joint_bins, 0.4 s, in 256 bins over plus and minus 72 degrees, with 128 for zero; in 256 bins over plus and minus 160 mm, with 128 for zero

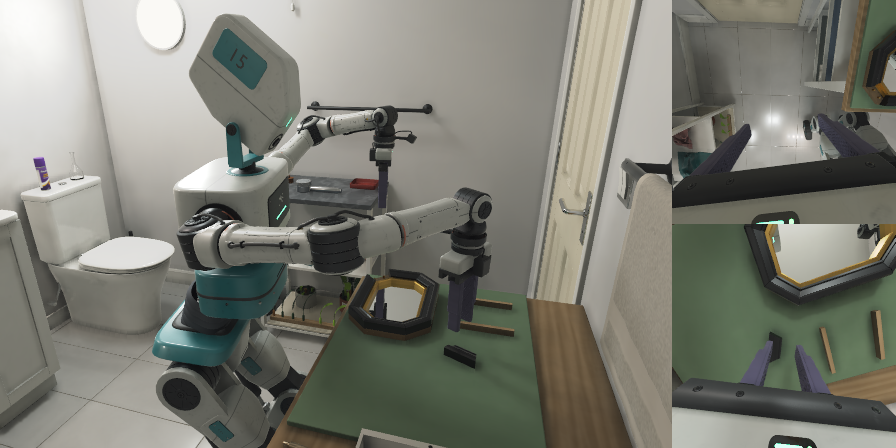R joints 102 26 -97 66 -79 92 -103, 574 -180 92, 0 0 -100, 60 80 0, 42. L joints 141 70 -121 105 -69 103 -147, 390 380 182, 0 0 -100, 0 -100 0, 124. Torso joints 272. Base. Camera 422 -1058 642, -12 93 -36, 99 12 -1

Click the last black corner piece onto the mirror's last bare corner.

124 133 127 127 126 125 119 83 128 128 128 128 128 128 128 247 128 128 128 128
